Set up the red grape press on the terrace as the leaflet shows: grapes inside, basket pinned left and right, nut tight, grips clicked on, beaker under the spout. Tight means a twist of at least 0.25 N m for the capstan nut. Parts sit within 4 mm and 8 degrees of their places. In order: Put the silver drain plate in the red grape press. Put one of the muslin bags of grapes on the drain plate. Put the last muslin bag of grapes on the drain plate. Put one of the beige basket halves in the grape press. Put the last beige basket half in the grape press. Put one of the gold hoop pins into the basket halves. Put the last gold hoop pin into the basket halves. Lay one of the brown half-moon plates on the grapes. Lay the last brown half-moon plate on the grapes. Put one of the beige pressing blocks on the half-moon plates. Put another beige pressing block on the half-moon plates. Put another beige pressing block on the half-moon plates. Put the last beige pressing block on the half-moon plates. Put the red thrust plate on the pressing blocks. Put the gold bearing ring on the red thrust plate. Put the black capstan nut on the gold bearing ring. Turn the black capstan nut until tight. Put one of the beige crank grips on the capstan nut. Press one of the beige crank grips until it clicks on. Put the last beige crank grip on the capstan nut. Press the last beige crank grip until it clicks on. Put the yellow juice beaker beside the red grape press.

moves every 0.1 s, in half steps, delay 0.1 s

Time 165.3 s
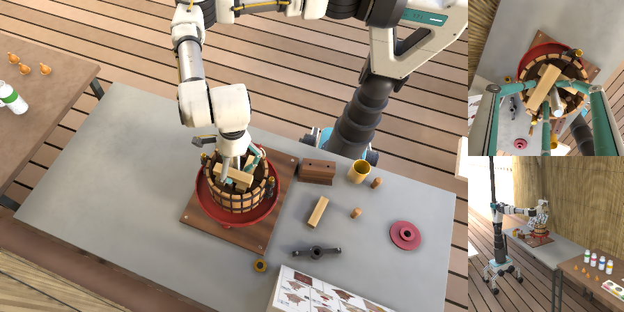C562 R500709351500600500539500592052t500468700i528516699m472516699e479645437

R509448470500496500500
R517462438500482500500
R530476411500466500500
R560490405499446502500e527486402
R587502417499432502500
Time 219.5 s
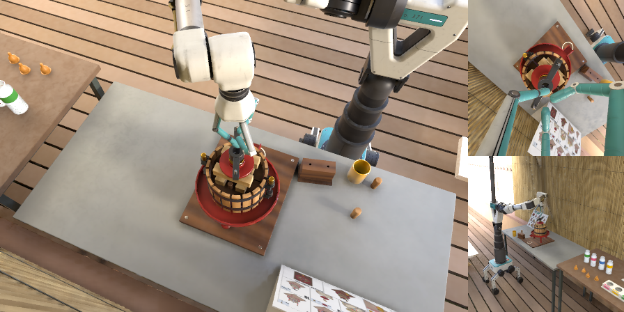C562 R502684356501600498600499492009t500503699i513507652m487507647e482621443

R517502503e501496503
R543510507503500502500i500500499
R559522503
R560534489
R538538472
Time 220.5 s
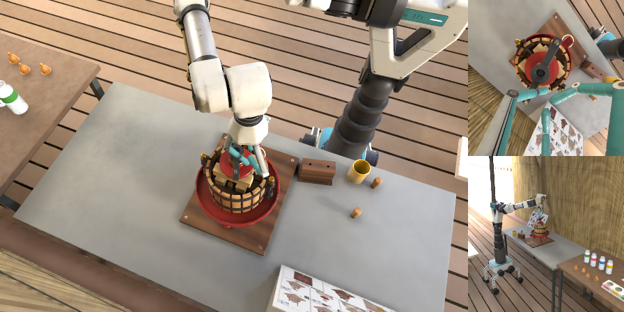C562 R507693347500600501600500492008t500500700i514508646m486508646e483619433

R414498507t500499500
R415500537t500497501
R436500567t500497501
R465500589
R502498594
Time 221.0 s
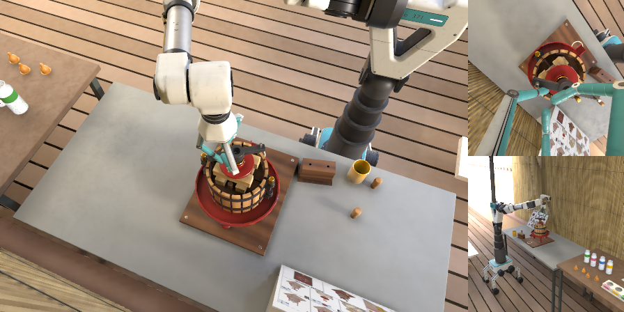C562 R491693352500600500600500492009t500500700i514508646m486508646e482622439

R535498589t500498500
R567498566
R588498539e500502519
R597498502t500501500
R591498469t500503499
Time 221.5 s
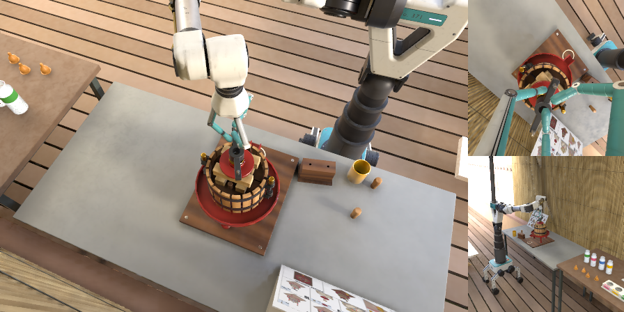C562 R501693366500600499600500492010t500497700i514508646m486508646e480628452

R572498438
R544498415t500504499
R508500409
R473500414t500503499e513484436
R441500434e508492463
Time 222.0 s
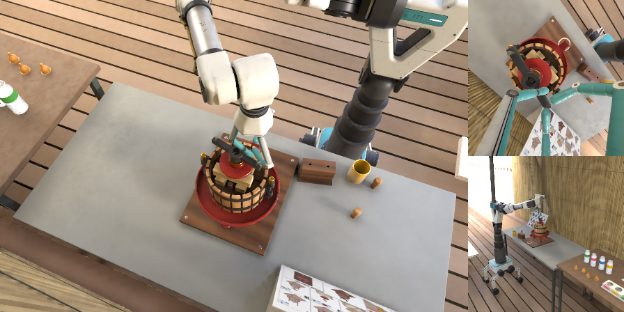C562 R511694352500600501600500492009t500501699i514508646m486508646e482620437

R419498460
R410500497t500498501
R413500532
R431500564t500496502
R458498585
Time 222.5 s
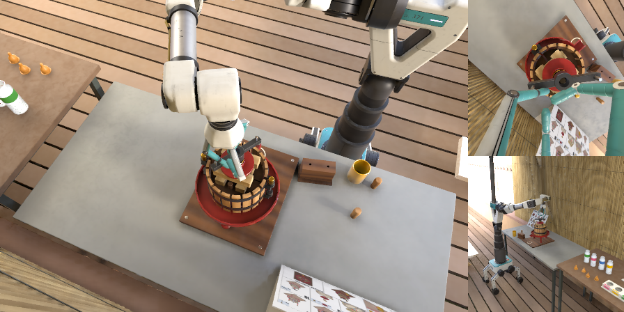C562 R494694348501600500600499492010t500502699i514508646m486508646e483621435

R495498593t500497501
R531498589
R564498571
R587498545e499506525
R596498511e503486488
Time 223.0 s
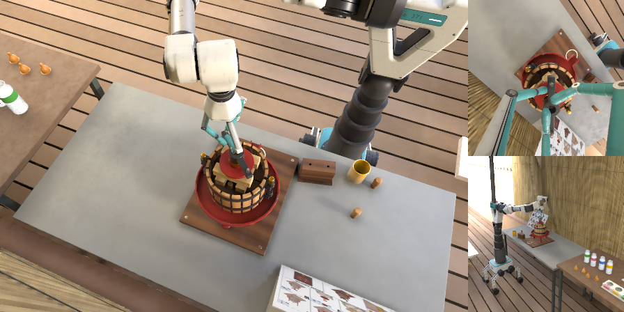C562 R496694365500600499600500492010t500498700i514508646m486508646e480628452

R593498474t500502499e506470455
R575500442e510464429
R550500418t500503499e516460416
R515498409t500503499
R478498412t500503499
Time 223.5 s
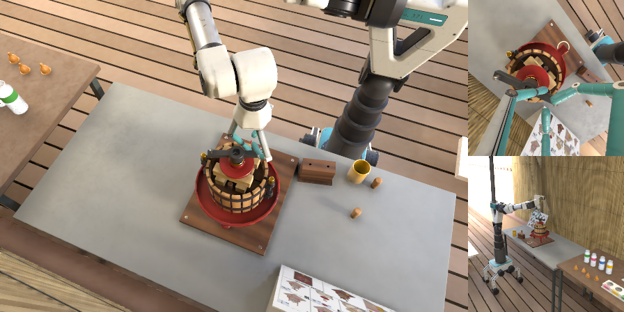C562 R511695357500600501600500492009t500499700i514508646m486508646e482622442

R446498430
R421500457
R410500490
R410500525t500498501
R428500557t500497501
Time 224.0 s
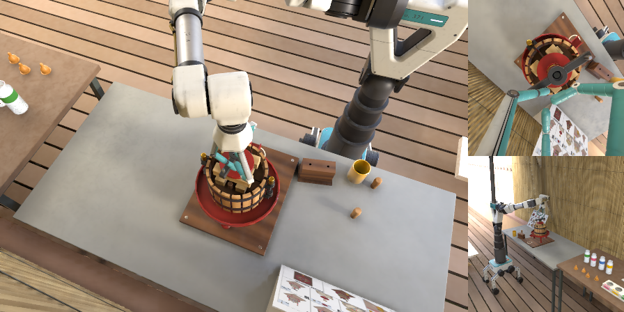C562 R498695345500600501600500492010t500503698i514508646m486508646e483620432

R455500583
R490500594t500497501e486532589
R526498593
R558498575
R584498551
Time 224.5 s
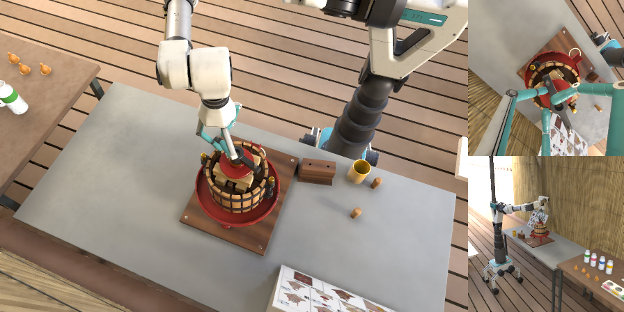C562 R493695362500600499600500492009t500499700i514508646m486508646e480627449

R594498515
R596498481t500501500
R579498447t500502500e511460432
R555500421
R520500409t500503499
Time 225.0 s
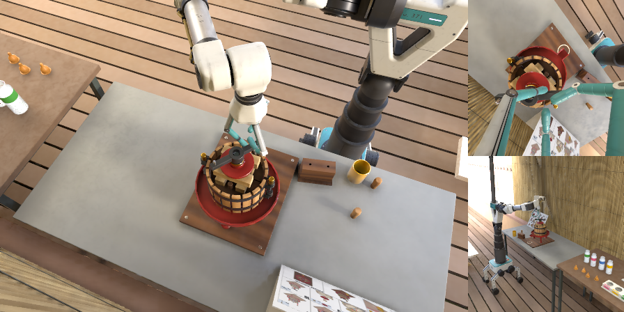C562 R510695361500600500600500492010t500498701i514508646m486508646e480625446

R485500409t500503499
R451498426t500502499
R424498452
R411500486
R408500521t500498501e488518539
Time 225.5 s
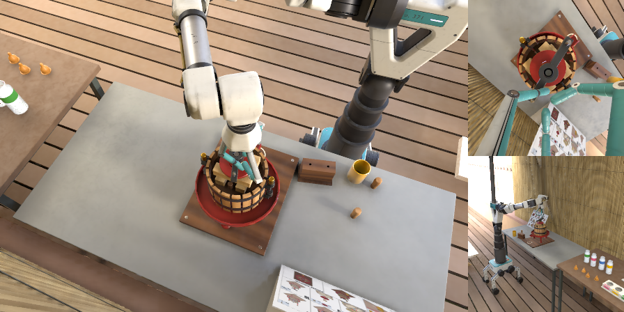C562 R503696345500600501600500492010t500503699i514508646m486508646e483620432

R429500537t500497501
R458498531
hold
Rt500499500
hold
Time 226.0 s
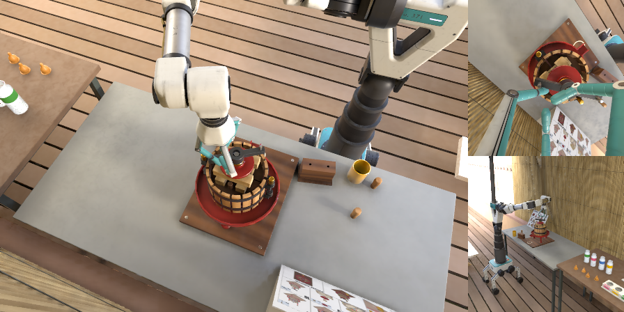C562 R491696349500600500600500492009t500501700i514508646m486508646e482623438

hold
R498498534
R497498566
R513498592
R536498592
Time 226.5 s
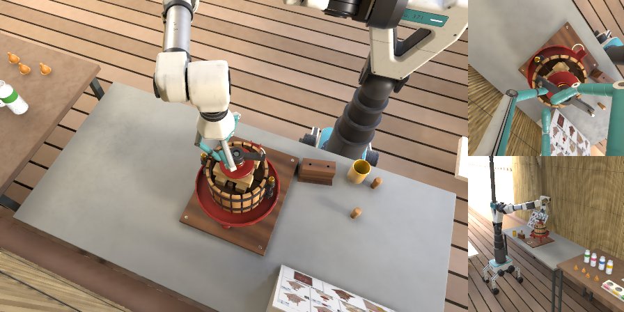C562 R491696355500600500600500492009t500500700i514508646m486508646e481624443

R566498568
R587498538t500501500
R594498498e503482479
R587498468e508466449
R565498455
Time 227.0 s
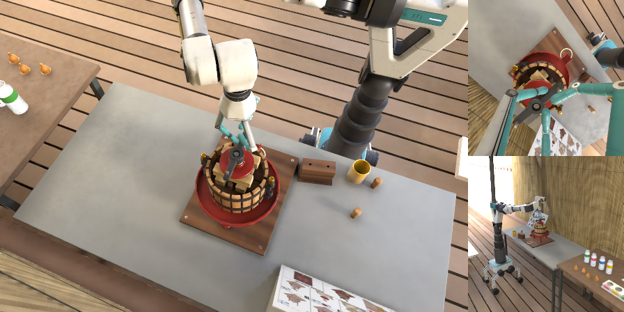C562 R505696365500600500600500492009t500499700i514508646m486508646e480628451

R542498458t500502499
R522498467
R511498474
R507498474
R506498475
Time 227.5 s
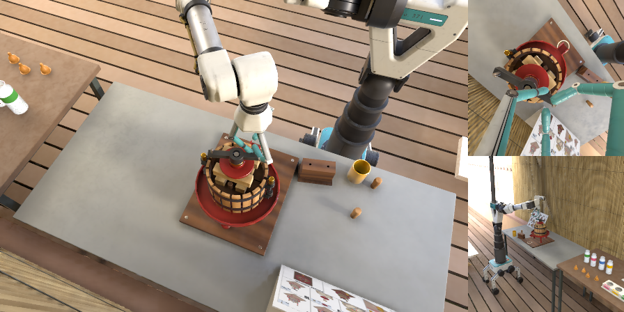C562 R511696357500600500600500492008t500500700i514508646m486508646e482622441

R504498481
hold
hold
Rt500501500
hold
hold
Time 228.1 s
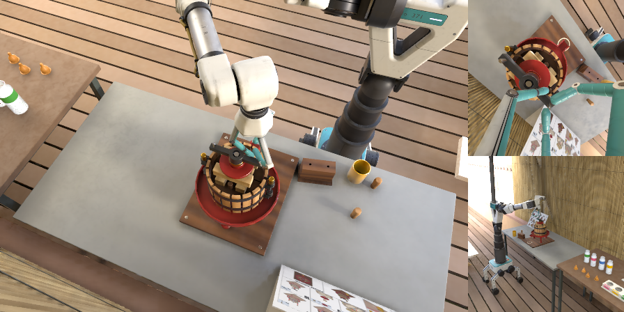C562 R512697355500600500600500492009t500501699i514508646m486508646e482621438

R501488505
R501478514
R500456519
R501440517t500499501
R503430511
R503436507t500499500e505482508
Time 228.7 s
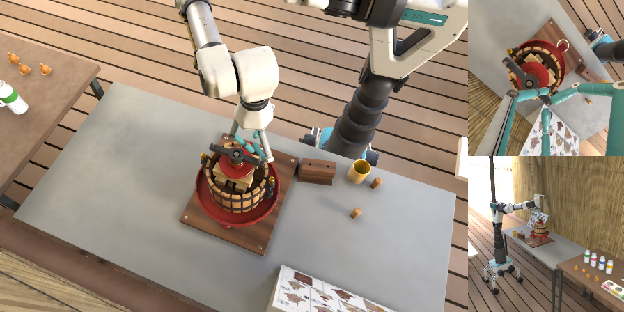C562 R512691357500600500600500492009t500501700i514508646m486508646e482621441

R502456504
R502476504
hold
hold
hold
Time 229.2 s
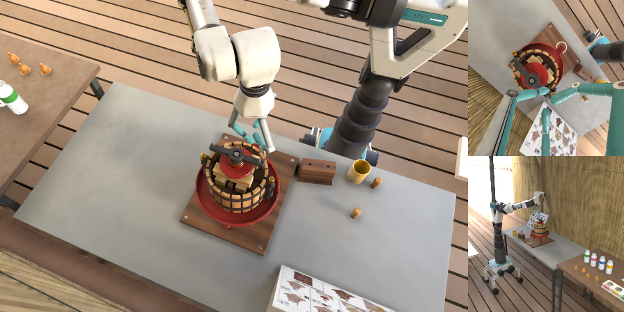C562 R511683358500600500600500492008t500500700i514508646m486508646e483618441

Rt500495502i502501505m499501505
Rt500472507i513508528m487507528
Rt500438507i539522548m462522548
Rt500431501i555532543m445532543
Rt500438492i545526521m454527521
Ri522513505
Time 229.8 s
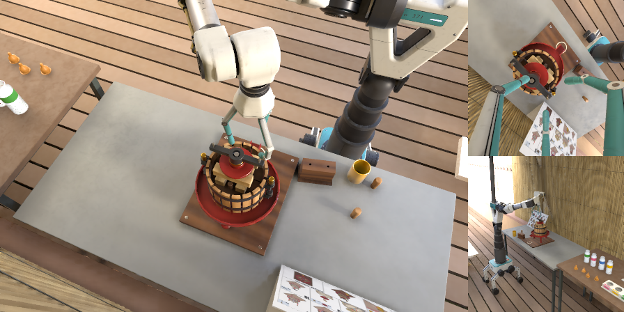C562 R511683358500600500600500492112t500438707i555531696m446531696e483618441

Ri512507500m488507500
Rm493504499
hold
R504486500t500505500i494497500m506496500
R507464500t500511500i490494500m511494500
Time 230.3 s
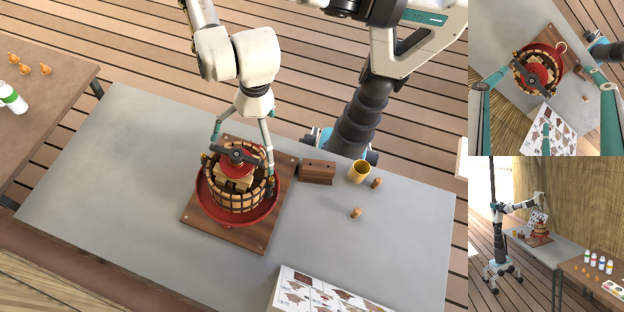C562 R511683358500600500600500492175t500404700i583548700m417548699e483618441

R524454496t500512500i491495499m510494500
R552464492t500511500i491495500m509495500
R587488483t500511500i491495500m510494500
R623510474500498500500t500511500i490494500m510494500e523466439
R644532470500496500500t500511500i491495500m510494500e529464424
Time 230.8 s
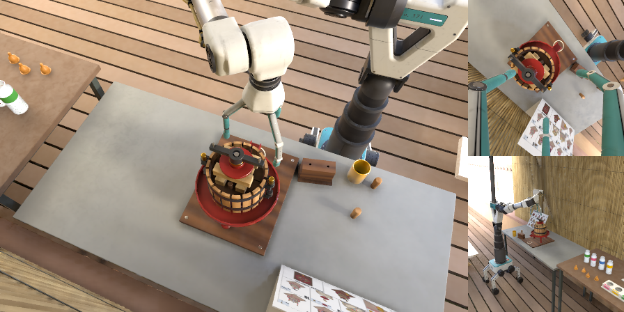C562 R518677356500600500600500492142t500422700i567539700m433538700e484614437

R651548470500494500500t500511500i491494500m510494500
R647568474t500511500i490494500m510494500
R637584475498496499500t500511500i490494500m510494500
R624602477498496499500t500511500i490495500m510494500
R613614479t500511500i490494500m510494500e541516401
